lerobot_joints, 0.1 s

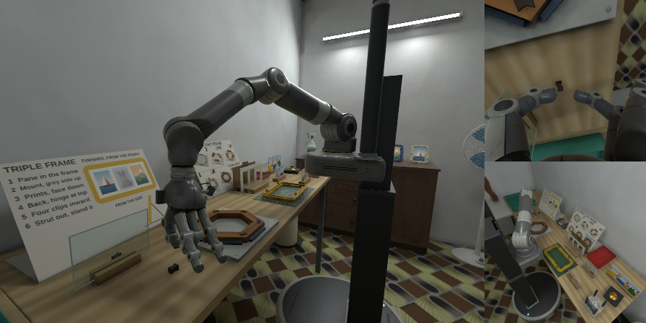R joints -55 63 24 62 -36 62 -104, 326 691 56, -5 13 -99, -96 28 9, 28, tips 0 -27 158, 30 123 159, 0 25 160, -30 122 159. Torso joints 765. Base. Camera -61 1073 361, 48 -86 -16, -87 -49 0
{"j1.pos": -54.6, "j2.pos": 62.9, "j3.pos": 24.2, "j4.pos": 61.6, "j5.pos": -36.3, "j6.pos": 62.3, "j7.pos": -104.2, "grip.pos": 19, "thumb_x.pos": 0.0, "thumb_y.pos": -26.8, "thumb_z.pos": 157.8, "index_x.pos": 30.3, "index_y.pos": 122.8, "index_z.pos": 158.8, "middle_x.pos": 0.0, "middle_y.pos": 24.7, "middle_z.pos": 159.9, "ring_x.pos": -30.3, "ring_y.pos": 122.4, "ring_z.pos": 159.1, "t1.pos": 764.9, "forward.pos": 0.0, "left.pos": 0.0, "turn_left.pos": 0.0}

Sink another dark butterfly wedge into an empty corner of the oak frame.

{"j1.pos": -57.9, "j2.pos": 67.6, "j3.pos": 22.7, "j4.pos": 52.0, "j5.pos": -40.6, "j6.pos": 71.7, "j7.pos": -114.0, "grip.pos": 19, "thumb_x.pos": 0.0, "thumb_y.pos": -26.9, "thumb_z.pos": 157.9, "index_x.pos": 30.3, "index_y.pos": 125.3, "index_z.pos": 156.4, "middle_x.pos": 0.0, "middle_y.pos": 24.9, "middle_z.pos": 160.7, "ring_x.pos": -30.3, "ring_y.pos": 125.1, "ring_z.pos": 156.5, "t1.pos": 764.9, "forward.pos": 0.0, "left.pos": 0.0, "turn_left.pos": 0.0}
